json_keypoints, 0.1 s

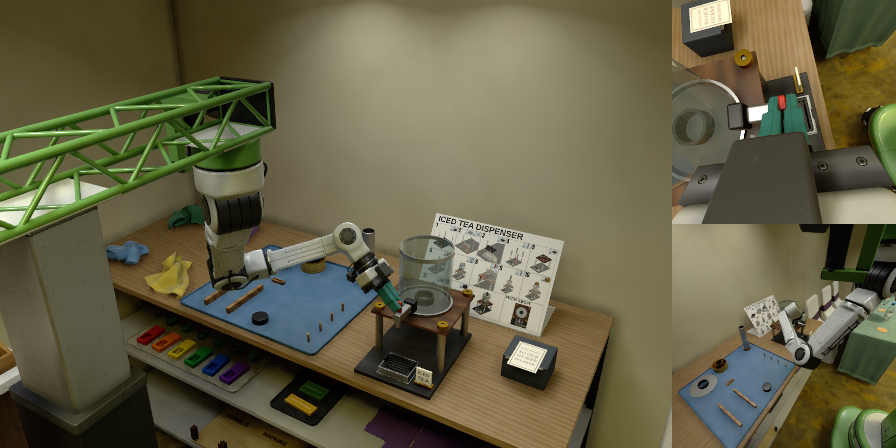R 676 -230 222, -5 -71 -70, -100 7 0, 7. Base. Camera -528 -778 1073, 77 47 -42, 51 -86 -2
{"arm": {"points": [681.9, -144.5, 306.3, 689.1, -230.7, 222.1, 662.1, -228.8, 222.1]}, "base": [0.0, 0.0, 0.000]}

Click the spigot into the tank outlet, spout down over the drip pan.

{"arm": {"points": [687.2, -145.0, 307.0, 691.3, -231.1, 222.8, 671.4, -229.6, 222.8]}}
